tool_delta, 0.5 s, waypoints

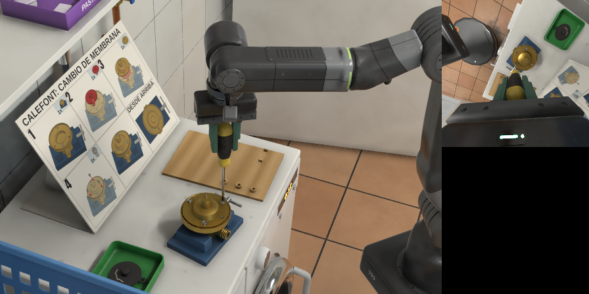R 19 908 1044, 0 100 0, -98 0 -17, 29. Camera 1152, 1 66 75, 100 -1 0

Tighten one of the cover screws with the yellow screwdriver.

R500500500500500363491
